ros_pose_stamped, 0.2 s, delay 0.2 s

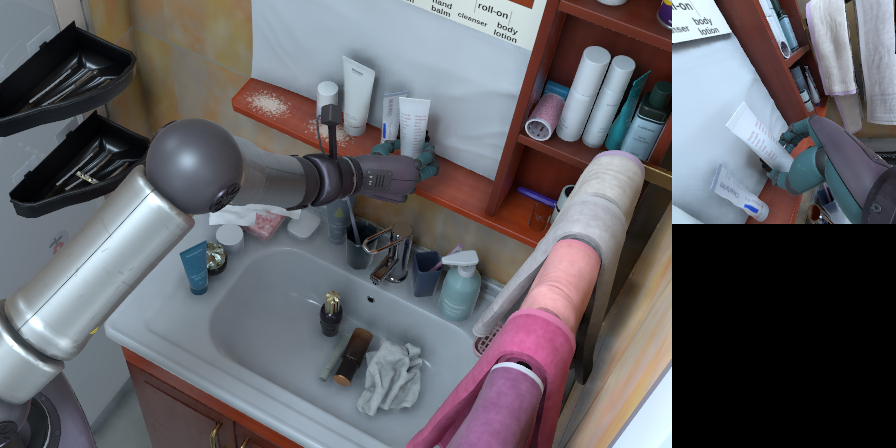R 776 127 502, 78 46 -43, 53 -84 6, 31, tips 15 23 125, 24 68 125, 6 69 125, -10 42 56, -22 42 51. Camera 113 -543 1542, 37 47 -80, 82 -57 4
pose: {position: {x: 0.7763, y: 0.1267, z: 0.5016}, orientation: {x: -0.808, y: -0.252, z: -0.518, w: 0.123}}
gripper: {position: 0.0307}
thumb: {thumb_x: 0.0148, thumb_y: 0.0228, thumb_z: 0.1245}
index: {index_x: 0.0240, index_y: 0.0685, index_z: 0.1253}
middle: {middle_x: 0.0063, middle_y: 0.0686, middle_z: 0.1254}
ring: {ring_x: -0.0100, ring_y: 0.0422, ring_z: 0.0560}
little: {little_x: -0.0219, little_y: 0.0419, little_z: 0.0508}

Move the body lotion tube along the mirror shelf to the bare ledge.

pose: {position: {x: 0.8123, y: 0.0956, z: 0.4918}, orientation: {x: -0.796, y: -0.286, z: -0.506, w: 0.169}}
gripper: {position: 0.0160}
thumb: {thumb_x: 0.0176, thumb_y: 0.0338, thumb_z: 0.1216}
index: {index_x: 0.0234, index_y: 0.0631, index_z: 0.1241}
middle: {middle_x: 0.0060, middle_y: 0.0637, middle_z: 0.1232}
ring: {ring_x: -0.0100, ring_y: 0.0430, ring_z: 0.0561}
little: {little_x: -0.0216, little_y: 0.0419, little_z: 0.0507}
